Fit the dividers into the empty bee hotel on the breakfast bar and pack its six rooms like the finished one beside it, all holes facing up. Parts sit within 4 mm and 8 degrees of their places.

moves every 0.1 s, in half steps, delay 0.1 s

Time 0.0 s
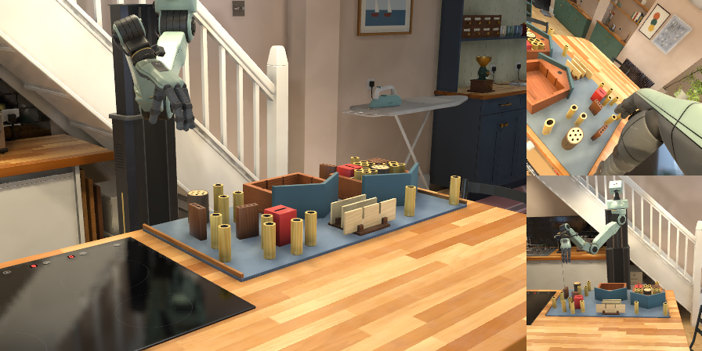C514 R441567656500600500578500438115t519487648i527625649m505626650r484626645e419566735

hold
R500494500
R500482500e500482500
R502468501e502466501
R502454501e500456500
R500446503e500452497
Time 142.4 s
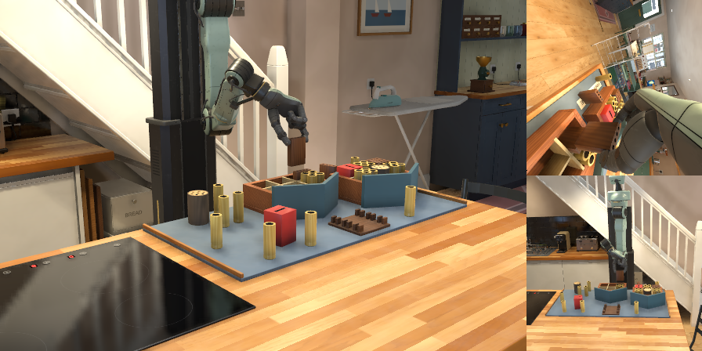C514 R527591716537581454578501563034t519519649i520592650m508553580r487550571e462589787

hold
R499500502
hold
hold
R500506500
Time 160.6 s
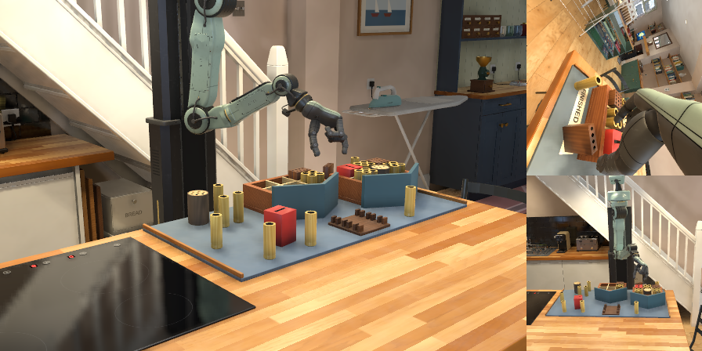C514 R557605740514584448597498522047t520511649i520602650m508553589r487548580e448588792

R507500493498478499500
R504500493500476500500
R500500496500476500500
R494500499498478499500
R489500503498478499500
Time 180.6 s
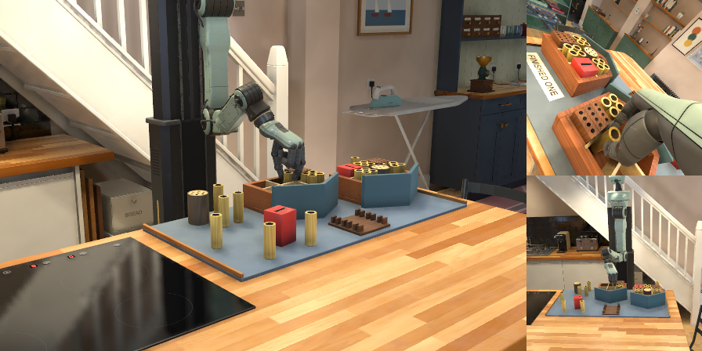C514 R521615703500600500588500453011t520536648i520580650m508553580r487550571e462589787

Rt500502500i500497500
Rt500499500i500499500
Ri500501500
hold
Rt500499500i500502500
Ri500501500
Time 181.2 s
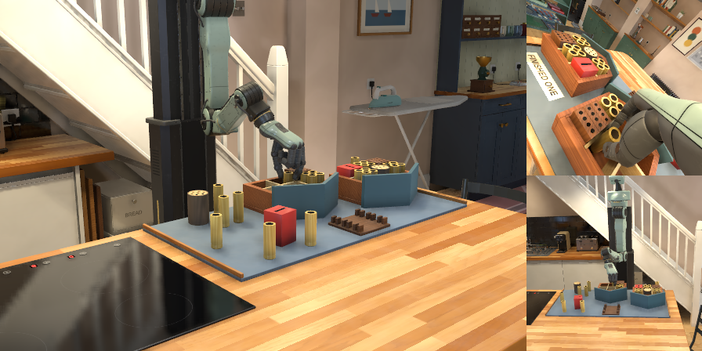C514 R521615703500600500588500453014t519534648i520581650m508553580r487550571e462589787

R500494500
R500484500t500499500m500500502r500499503
R503468502t500498500m500499506r500498505
R506456506r500499506
R516460517500502500500t500496500i499502500m500500506r500499505
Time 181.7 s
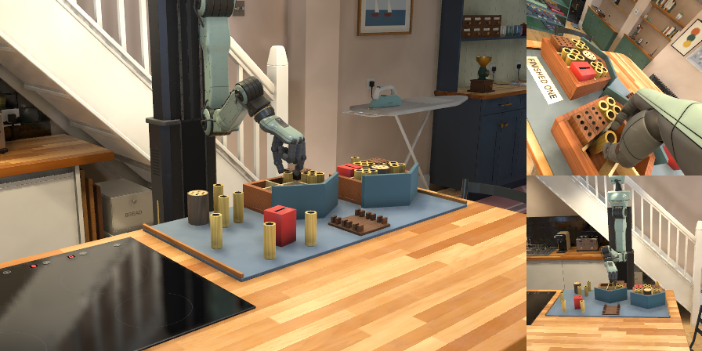C514 R521609703500600499588500453016t519532648i520582650m508552585r487549576e463589785

R531476531t500493501i499506500m500500503
R545488549502502501500t500494500m499500503r500500502
R557496563500504500500r500500501
R565500570500504500500
R569500571501504498500
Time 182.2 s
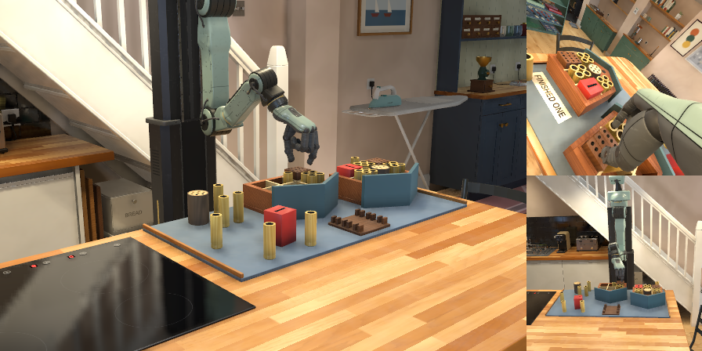C514 R534605717499600499586501450025t519525648i520588650m508552589r487548579e461589788

R567500570501504498500
R567500570
R566500571501504498500
R568500572501504498500
R570500573501504498500
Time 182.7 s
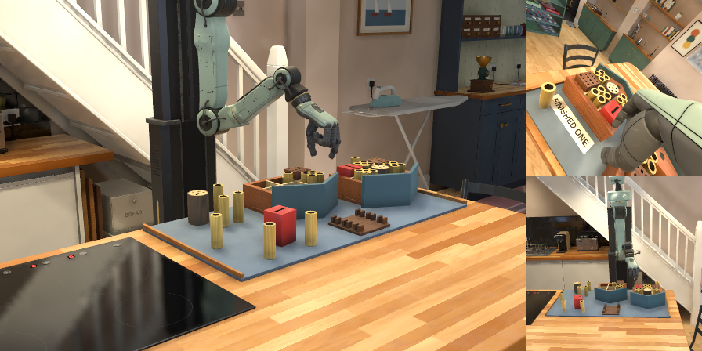C514 R553605737499600499584501446026t519525648i520588650m508552590r487548579e460589787

R572500575501504498500
R573500576501504498500
R572502575501504498500
R567500570
R555500560501502498500
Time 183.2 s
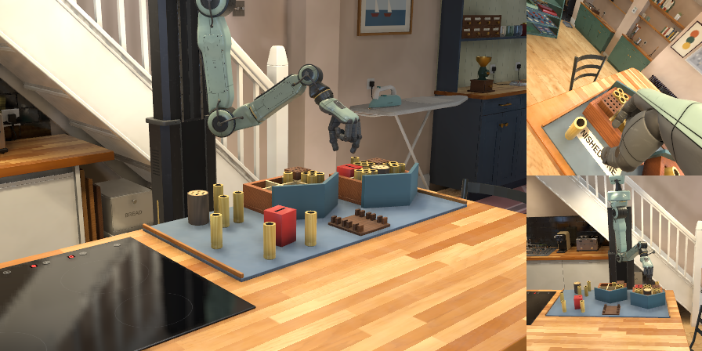C514 R574605759500600499582500443026t519525648i520588650m508552590r487548579e471589784

R541504544
R523510524
R508514510
R502512504
R502506501
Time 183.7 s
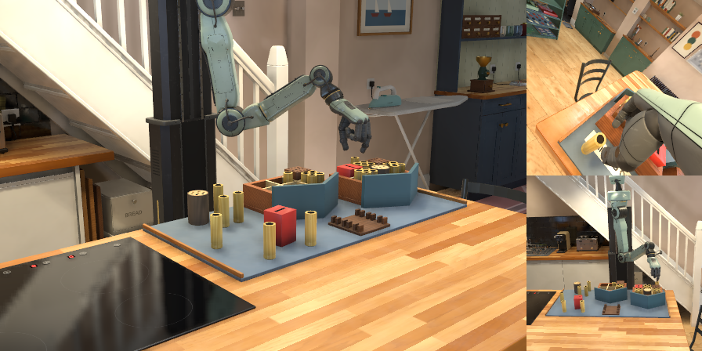C514 R579608764500600500582500442026t519525648i520588650m508552590r487548579e475588785

hold
hold
R500508500t500504500i500495499
R501516503500502500500i500496499m500501499
R502522504t501505499i501494499m500500497r500500497
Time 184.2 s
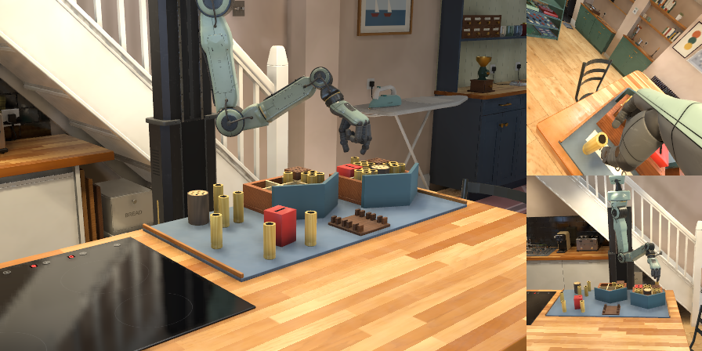C514 R579610765500600500581500442021t519528648i520585650m508552589r487548579e474588785

R504528505500500500500t500501500i500498500m500500501r500500501
R503528507t500501500m500500501r500500501
R504524505t500498501i499501501
R502522504t500501500i500499500
R501516503t500504499i500495499m500500498r500500497
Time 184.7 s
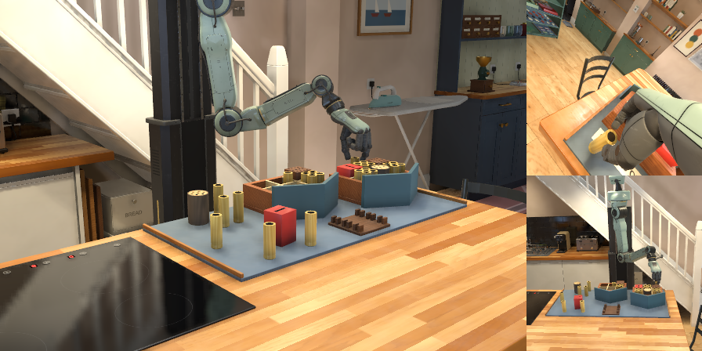C514 R580617766500600500581500442020t519529649i520584650m508552589r487548580e472589785

R499508502t500501500i500499500m500500501r500500501
R500502500r500500501
Rt500498501
Rt500502500i500497500m500501501
Rt500505500i500495500
Rt500505500i500495500
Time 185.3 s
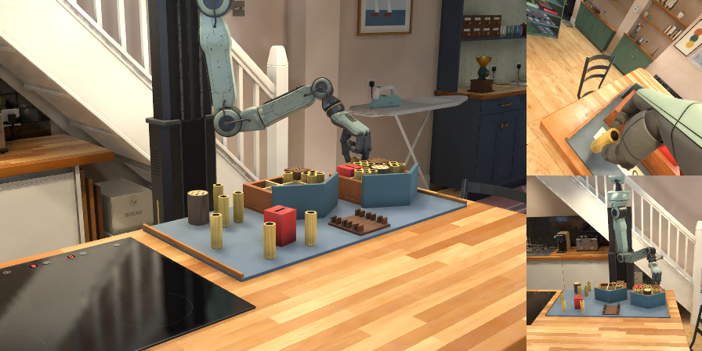C514 R580618766500600500581500442017t519531649i520582650m508552590r487548580e472589785

Rt500504500i501495500
Rt500501500i501494500
Rt500502499i500496499m500500499r500500499
Rt500505498i500496498m500499496r500500496
Rt501506499
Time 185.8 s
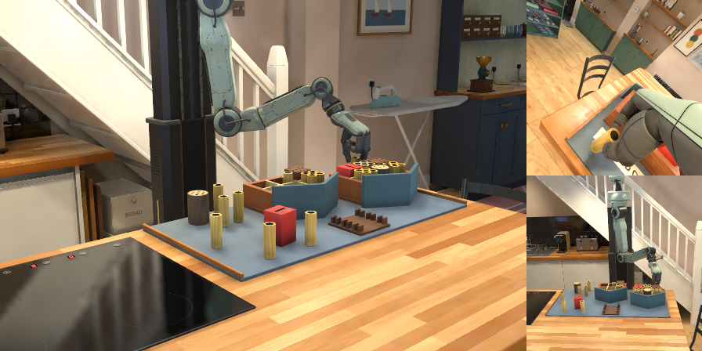C514 R580618766500600500581500442013t519533649i521577650m508553589r487548579e472589785

R500494500t501507499i501495499m500500496r500500496
R500484500m500500496r500500497
R498466499500502500500i501494499m500500496r500500497
R498446499500508500500
R493426493502516501500m500501497r500501498
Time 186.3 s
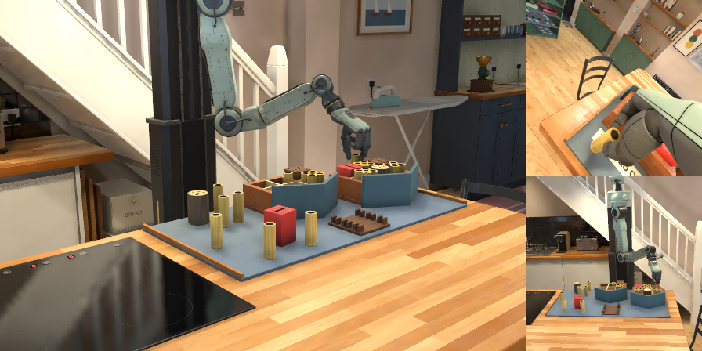C514 R580613766500600500581500441011t520535649i521577650m508552583r487548573e474588785

R482412484503522499500
R467414470503526499500
R450428455502528501500
R435450441502530501500
R428472434502532501500
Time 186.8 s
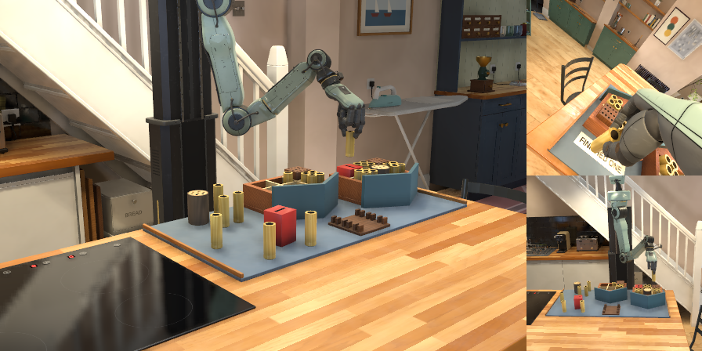C514 R571592758502600502565500424012t520535649i521577650m508553580r487549572e480588784

R423486431502532501500
R421496430502534501500
R422500428502534501500
R421502430502534501500
R421502430501534503500
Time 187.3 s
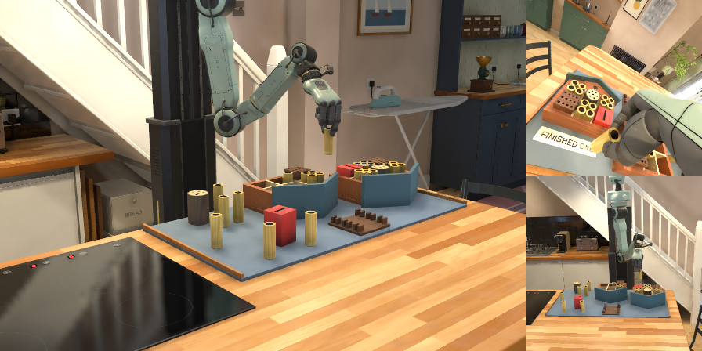C514 R550589739503600504539502408012t520535649i521577650m508553580r487549572e471589783

R421500430501534503500
R422500428500532500500
R422502428500532500500
R423502431501530503500
R425500435501528503500
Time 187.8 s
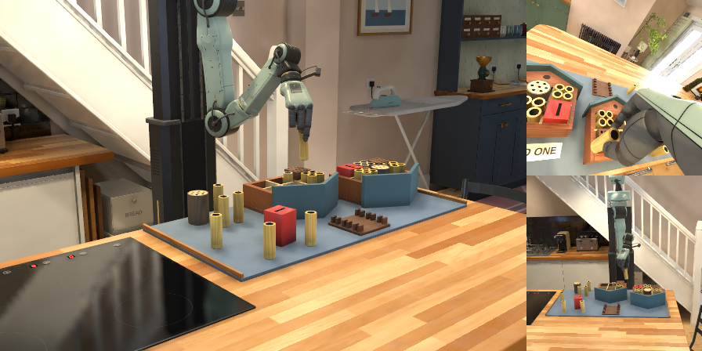C514 R527589719505600505507505400012t520535649i521577650m508553580r487549572e467589783

R433500440500524500500
R448500451499518502500
R463504468499512502500
R480510483499508502500
R491512492
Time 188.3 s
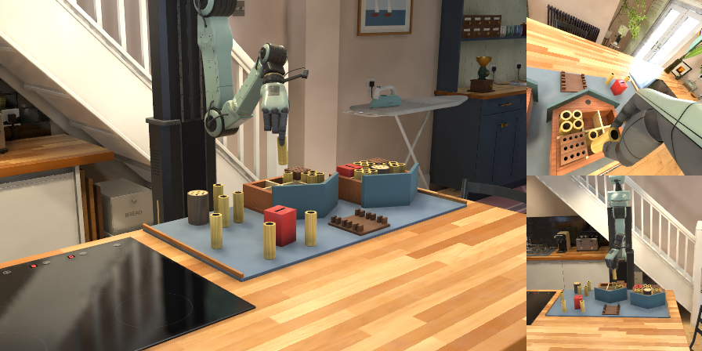C514 R515590708506600505492506400012t520535649i521577650m508553580r487549572e466589782

R498508496497502501500
R498504499
hold
hold
hold
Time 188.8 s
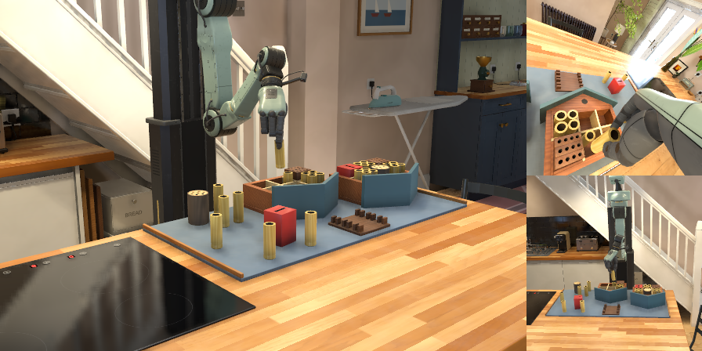C514 R514591707505600504490504401012t520535649i521577650m508553580r487549572e465589783

R502508501
R502520501499500502500
R502530501
R500536500
R501540498
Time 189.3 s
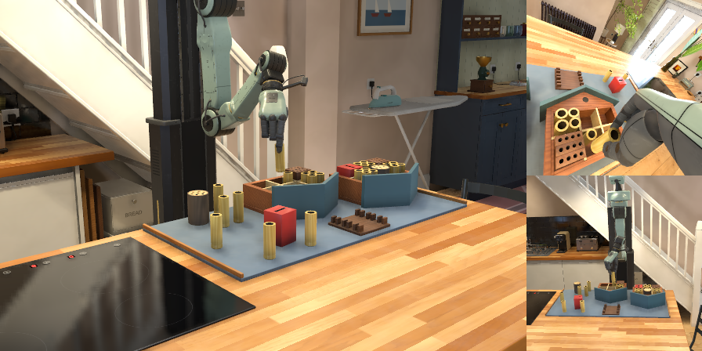C514 R514597707504600504490504401012t520535649i521577650m508553580r487549572e462589786

R501542498
R503544502
R504544505
R502542504
R501540503
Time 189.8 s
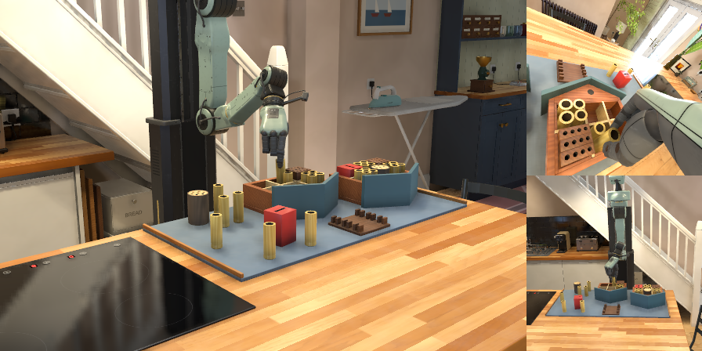C514 R515609708504600504490504401012t520535649i521577650m508553580r487549572e457589792

R501530503
R500522500
R500512500
R500506500
hold
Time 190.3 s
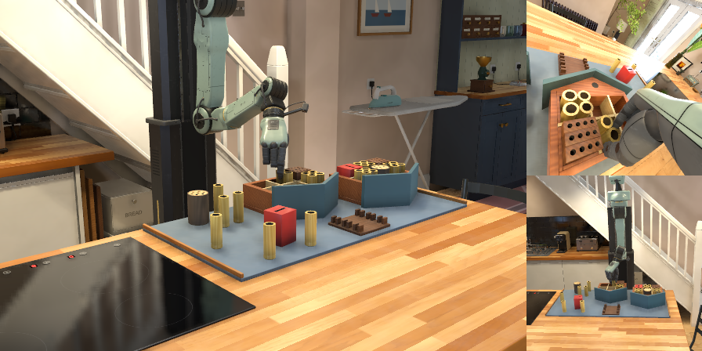C514 R515615708505600504490504401012t520535649i521577650m508553580r487549572e455588793

R500500500
hold
hold
Rt501503499i500497499
Rt501500500i500499500
Rt500499500i500501500
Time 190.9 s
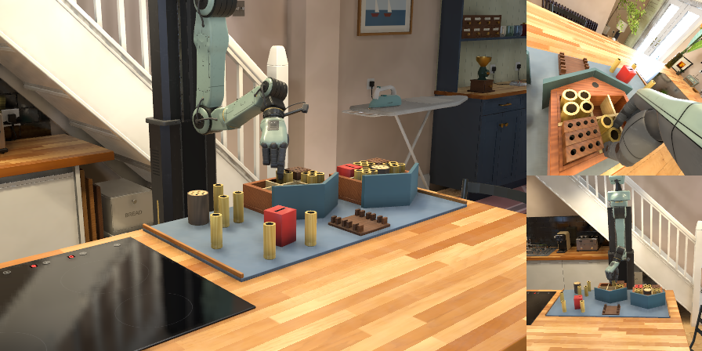C514 R515615708505600504490504401012t520534648i521578650m508553580r487549572e455588794

Ri500501500
Rt500499500i500501500
Rt500499500i500501500
Rt500497500i500502500
hold
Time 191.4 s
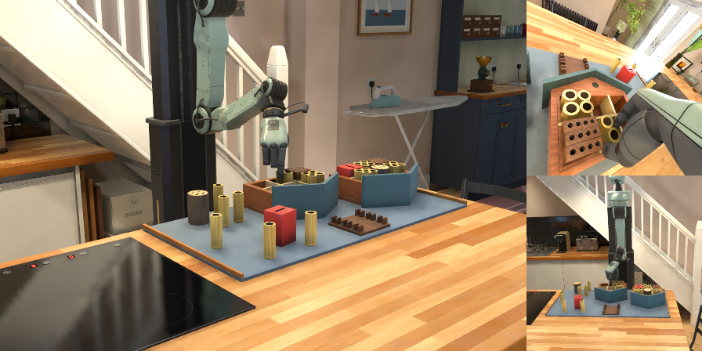C514 R515615708505600504490504401015t520533649i521579650m508553580r487549572e455588794

Rt500499500
hold
R500494500
R500484500
R499470497
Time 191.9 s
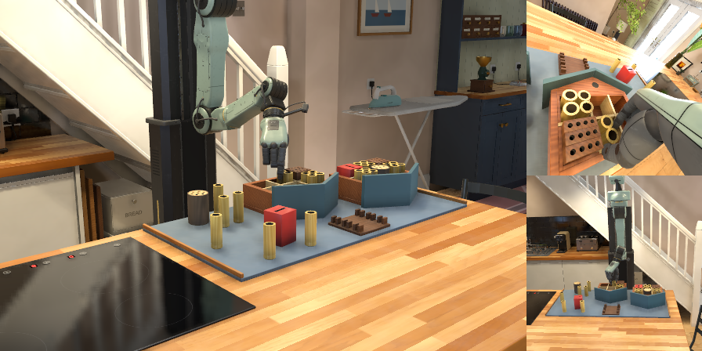C514 R515614708505600503490504401017t520531649i521581650m508553580r487549572e455588793

R497458493m500500501r500500501
R493460481499498502500t500497500i499503500m500499504r500499504
R485476463500498504500t500493500i499507500m500499506r500499506
R476490443500496504500t500494500m500500506r500499505
R469496425500494504500m500499504r500500503
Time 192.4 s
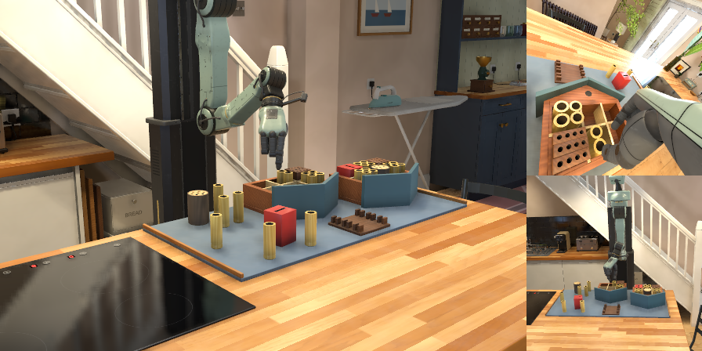C514 R513606702503600503492503400023t520527649i520586650m508552585r487548577e461589787

R462500413499494506500m500500503r500500502
R459500407498494508500
R459500402498492508500
R459498402498492508500m500501501
R460500405498492508500
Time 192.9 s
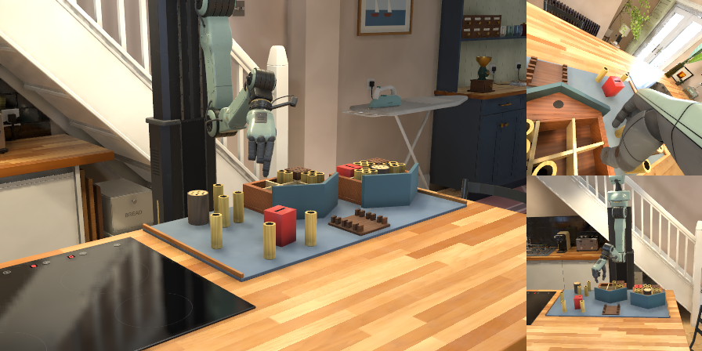C514 R502605677497600503499503400026t520525649i520588650m508552589r487548579e469588772

R460500405496492510500
R461500403495492509500
R461500403496492507500
R460500405498492508500
R458500404496492510500
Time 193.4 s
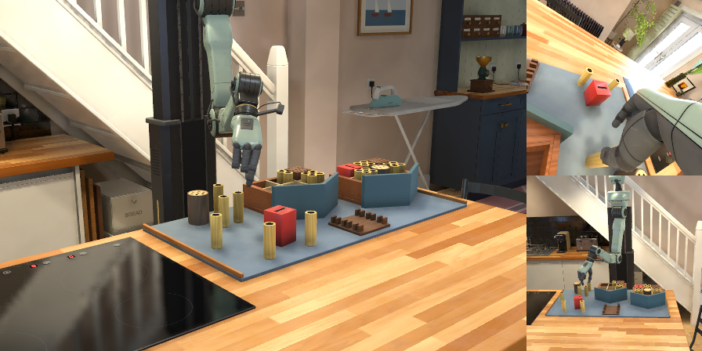C514 R490605650489599501506502400027t520525649i520588650m508553589r487548579e471583752

R461500403496492507500
R461500403496492507500
R462500406496494507500
R464500410496494507500
R468500422497494505500
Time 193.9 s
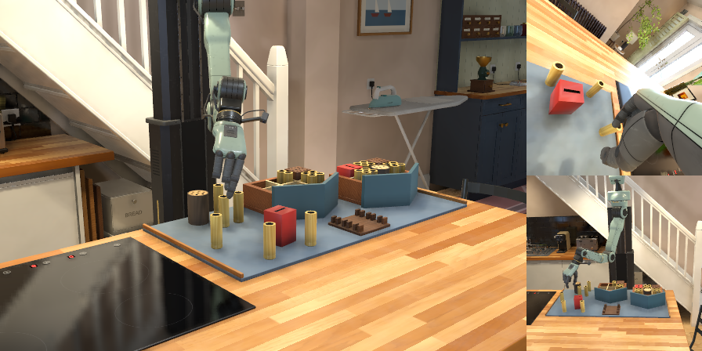C514 R477605621482598499514501401027t520525649i520588650m508553589r487548579e469574732

R475502438497496505500
R483508459
R494514480497498501500
R501514494
R503510499
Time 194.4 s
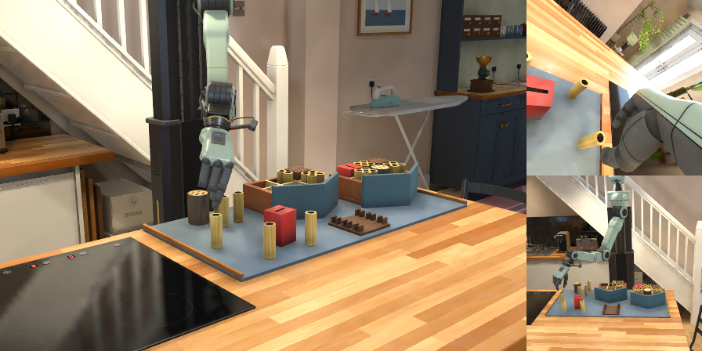C514 R473607611480598497516501401027t520525649i520588650m508553589r487548579e468569725

R502506501
hold
hold
R500506500t500503500i500495500
R501516498t500502500i500496499
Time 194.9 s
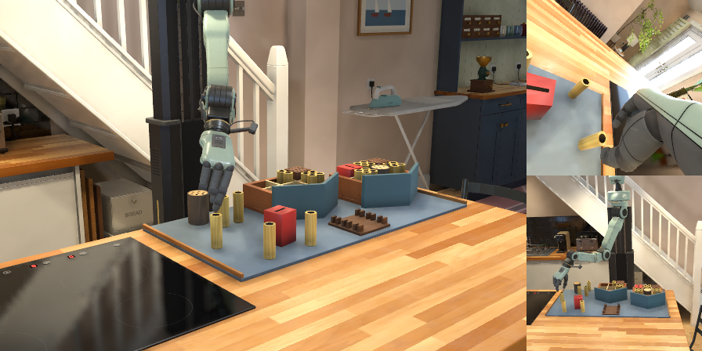C514 R473608611480598497516500401027t520525649i520588650m508553589r487548579e468569725

R501524498t500505500i500493499m500500497r500500497
R502528501t500502500i500498500m499500500r500500501
R502528501i500499500m500500501r500500501
R502524501t500504499i500496499m500500499r500500499
R500520500t500501500i500501500m500500501r500500501
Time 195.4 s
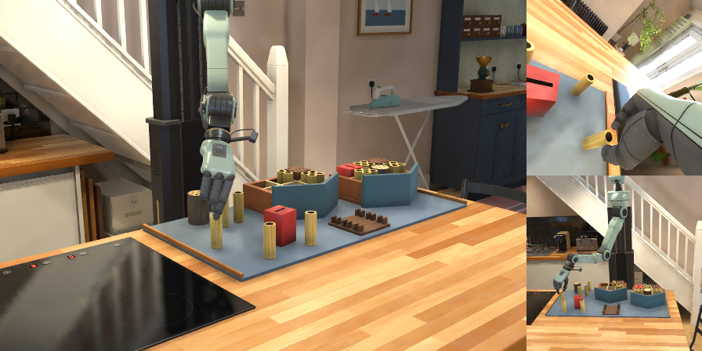C514 R473615610480598497516500401020t520529649i520583650m508552589r487548580e468570726

R500516500i500501500r500500501
R500508500
Rt500499500
hold
Rt500503500i500498500
Rt500504500i500497500
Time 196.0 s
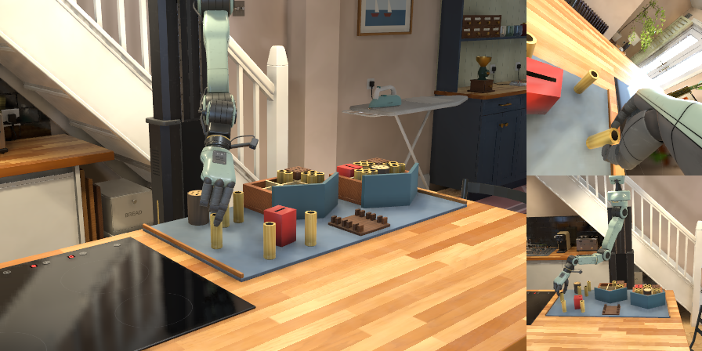C514 R473618610480598497516500401017t520531648i520582650m508552590r487548580e468570727

Rt500504500
Rt500504500i500497500
Ri500497500
Rt500504500i500496500
Rt500501500i500498500m500500499r500500499
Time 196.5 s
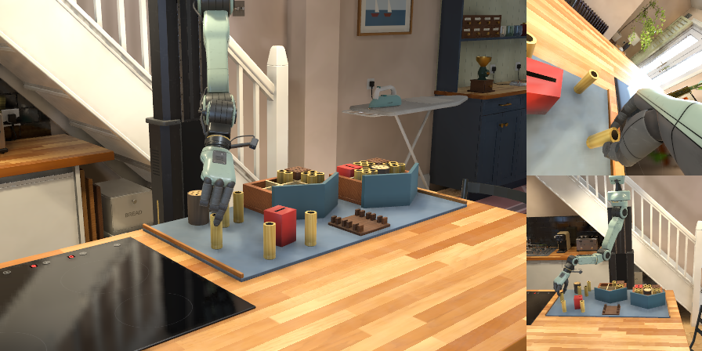C514 R473618610480598497516500401012t520534649i520580650m508552589r487548580e468570727

Rt500504499i500496499m500500496r500500497
R500496500r500500496
R500486500t500506499i501494499m500500496r500500496
R502466501i501495499m500500496r500500496
R501444503m500500496r500500497
R505424510m500500496r500501497
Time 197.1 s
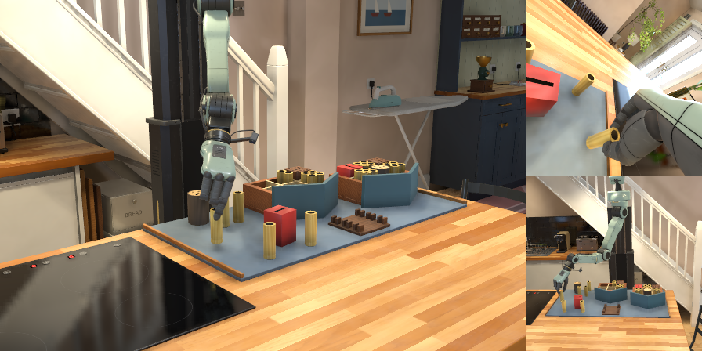C514 R473609611480598496516500401011t520535649i521579650m508553582r487548573e468570726

R510412522
R517416541
R525430562
R532450581502500501500
R536472590
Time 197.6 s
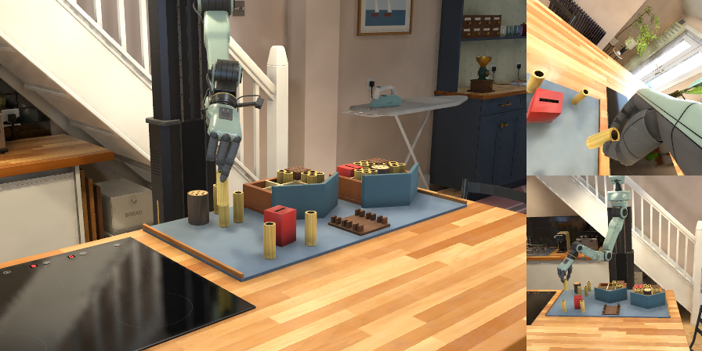C514 R479591624480598496516499401011t520535649i521579650m508553580r487549572e470573731

R538488594
R540498595
R539502597
R539502597
R539502597
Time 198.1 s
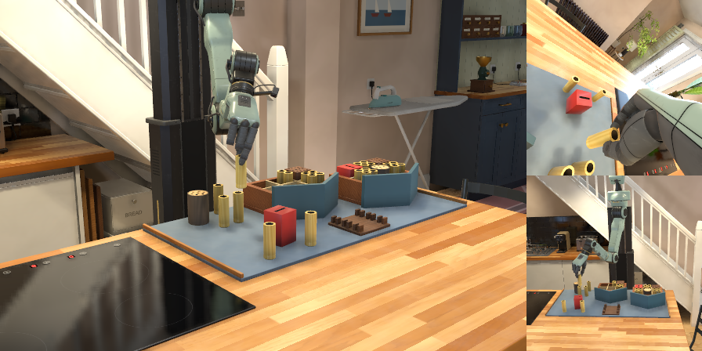C514 R490589650480598495516499401011t520535649i521579650m508553580r487549572e473582749

R539502597
R540502595
R540502595
R539504597
R539502597
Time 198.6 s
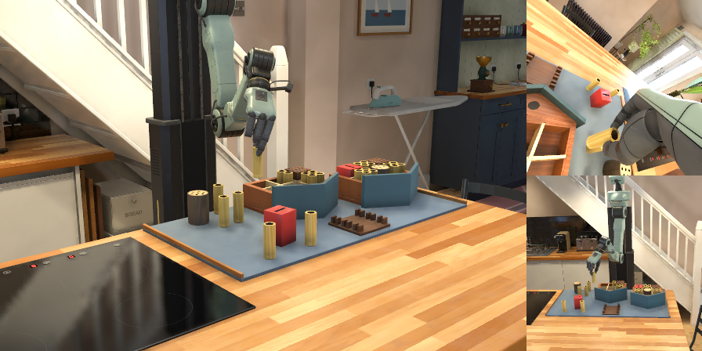C514 R501589676480598496516499401011t520535649i521579650m508553580r487549572e472587767

R540502595
R538502591
R532502581
R527502563
R518506544
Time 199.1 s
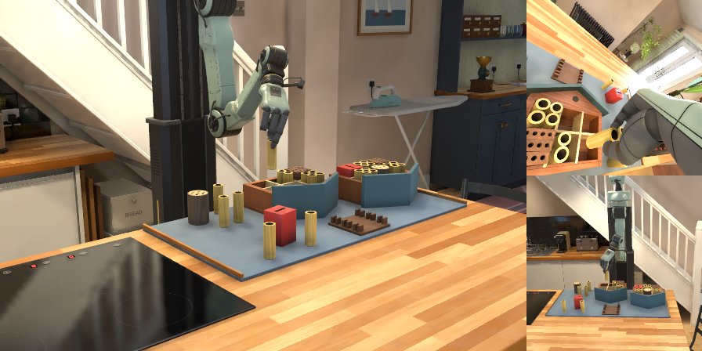C514 R510589700480598496516499401011t520535649i521579650m508553580r487549572e469589779

R510514522
R504514509
R502508504
hold
R500502500
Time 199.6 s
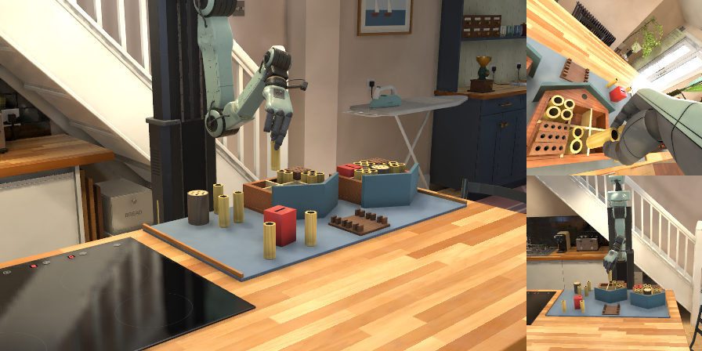C514 R511591703480598497516500401011t520535649i521579650m508553580r487549572e467589781

hold
hold
hold
R499508502
R498520503501500498500
R498530503
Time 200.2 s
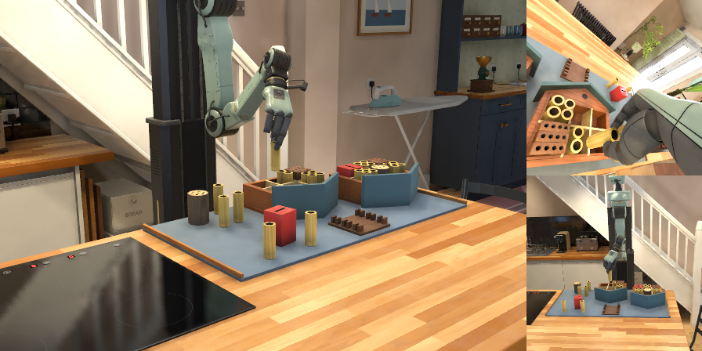C514 R511593703480598497516500401011t520535649i521579650m508553580r487549572e466589782

R499536502
R500540500
R502540501
R498542503
R497546505
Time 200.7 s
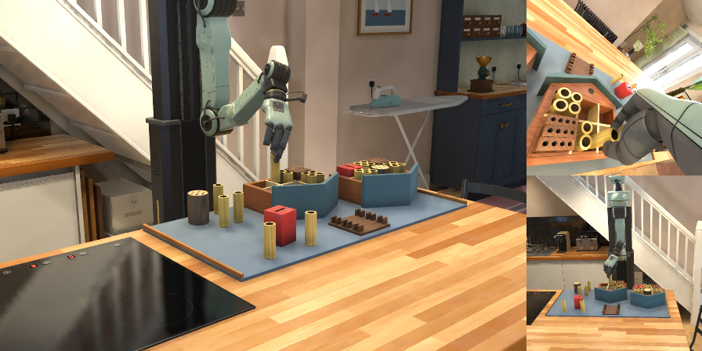C514 R511603703480598497516501401011t520535649i521579650m508553580r487549572e461589788

R495544504
R496538502
R499530502
R500522500
R500512500
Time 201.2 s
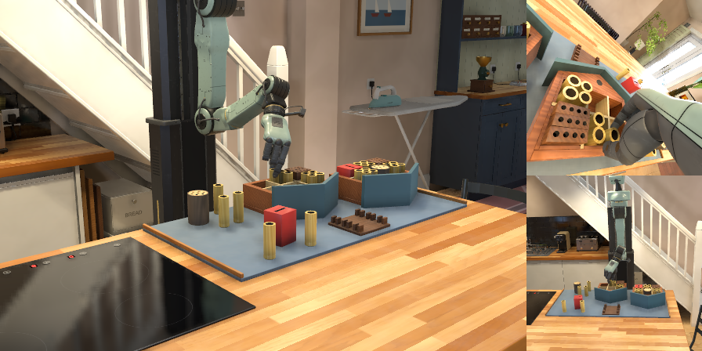C514 R510614704480598497516501401011t520535649i521579650m508553580r487549572e457589792

R499506502
hold
hold
hold
Rt500502499i500497499
Rt500499500i500500501
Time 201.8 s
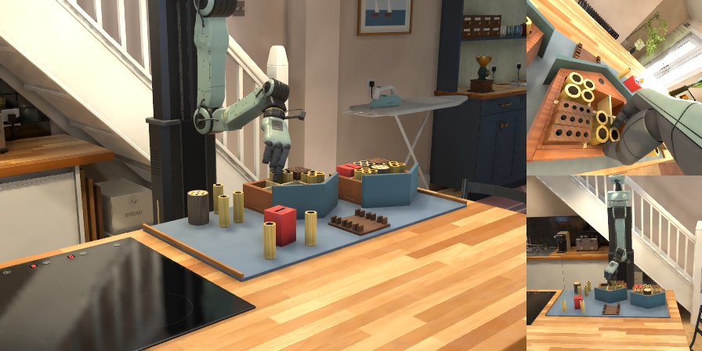C514 R510615704480598497516500401012t520535649i521579650m508553580r487549572e456589792

Ri500501500
hold
Rt500499500i500501499
Rt500498500i500501500
Ri500502500
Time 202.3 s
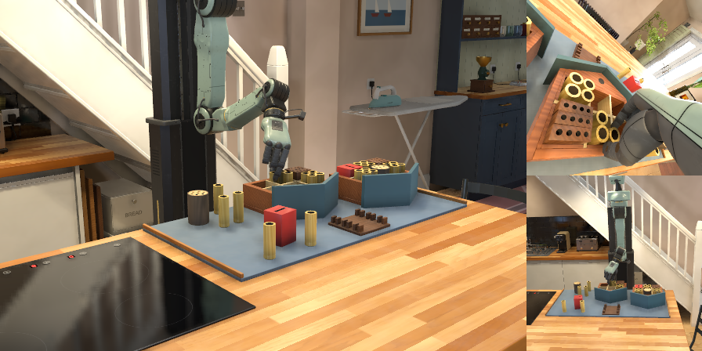C514 R510615704480598497516500401015t520533649i521581650m508553580r487549572e456589792

Rt500498500i500501500m500500502r500500502
R501494498i499500500m500499504r500499505
R500486500m500500507r500499506
R498472499500498500500m500500506
R498460496500496500500i500499500m500501504r500500503
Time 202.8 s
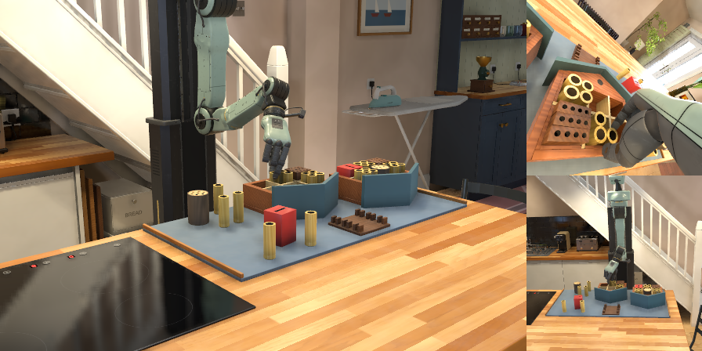C514 R510611704481598497517500402016t519532649i520582650m508552587r487548578e457589792

R491460485500492500500t500496500i500502500m500500503
R481472470500486500500t500493500i500506500
R472486454500482500500m500500501
R461496441499478502500
R454500434499474502500
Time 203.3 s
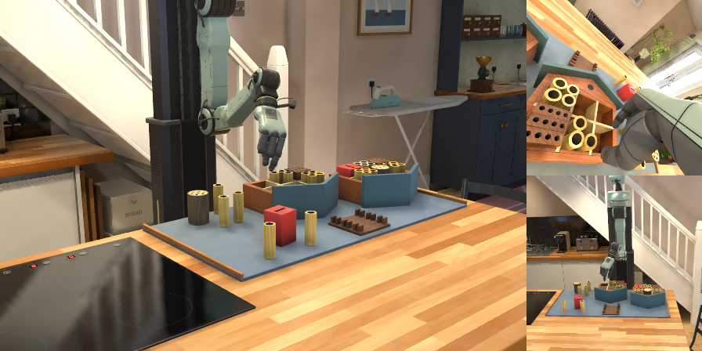C514 R504605694481598494531500405026t519525649i520588650m508552589r487548579e461589789

R453500431500472500500
R453500431498470499500
R451500427497468501500
R448498424499466502500
R446498420499466502500
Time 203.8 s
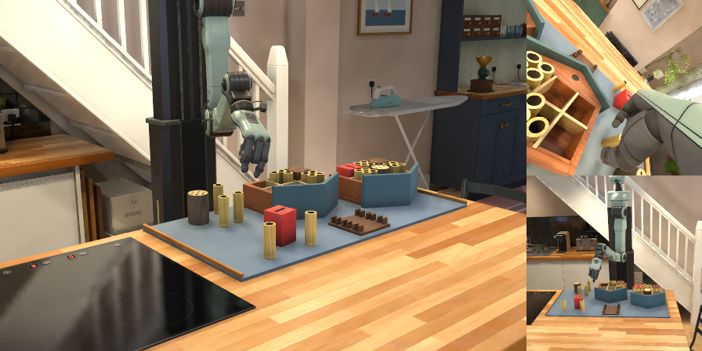C514 R491605674483598489558501419026t519525649i520588650m508552589r487548579e465589776

R446500420498466499500
R448500424500468500500
R451500430499472502500
R462502444497478501500
R473506460500486500500
